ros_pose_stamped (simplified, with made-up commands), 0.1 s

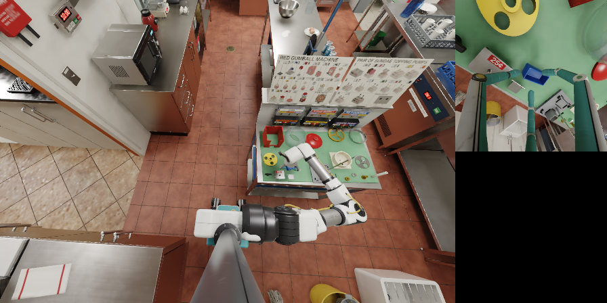R 406 -439 958, 11 -30 -95, 34 -88 32, 56, tips 0 -34 200, 30 17 199, -30 17 199. Base. Camera 32 -8 2025, 40 3 -92, 6 -100 -1
pose: {position: {x: 0.4064, y: -0.4386, z: 0.9578}, orientation: {x: 0.970, y: 0.178, z: 0.028, w: 0.161}}
gripper: {position: 0.0560}
thumb: {thumb_x: 0.0000, thumb_y: -0.0341, thumb_z: 0.1996}
index: {index_x: 0.0300, index_y: 0.0173, index_z: 0.1993}
middle: {middle_x: -0.0299, middle_y: 0.0172, middle_z: 0.1993}
base: {forward: 0.0000, left: 0.0000, turn_left: 0.000}

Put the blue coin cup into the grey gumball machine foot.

pose: {position: {x: 0.4072, y: -0.4385, z: 0.9536}, orientation: {x: 0.970, y: 0.177, z: 0.028, w: 0.161}}
gripper: {position: 0.0562}
thumb: {thumb_x: 0.0000, thumb_y: -0.0341, thumb_z: 0.1997}
index: {index_x: 0.0300, index_y: 0.0174, index_z: 0.1992}
middle: {middle_x: -0.0300, middle_y: 0.0173, middle_z: 0.1992}
